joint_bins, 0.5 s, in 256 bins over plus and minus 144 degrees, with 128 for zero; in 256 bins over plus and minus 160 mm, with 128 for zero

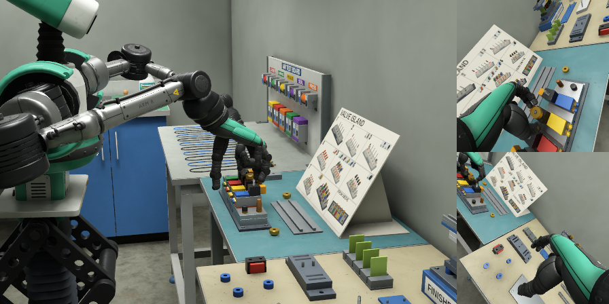R joints 111 96 -96 131 86 -64 16, 399 -304 254, 1 -1 -100, 94 35 1, 82, tips 15 -2 124, 24 95 126, 7 95 125, -10 40 66, -21 39 59. L joints 108 56 -122 105 81 -34 19, 521 179 114, 1 1 -100, -82 57 0, 34, tips 11 -20 124, 24 -69 125, 6 -70 125, -10 -41 64, -22 -39 59. Torso joints 318. Base. Camera 217 -1355 582, 15 96 -25, 99 -16 -2

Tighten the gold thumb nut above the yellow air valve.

128 128 128 128 128 129 128 220 128 128 128 128 128 128 128 128 128 128 128 128 128 128 128 119 128 138 133 105 113 163 77 130 127 128 128 128 128 128 128 128 128 129 129 128 128 128 131 128 128 128
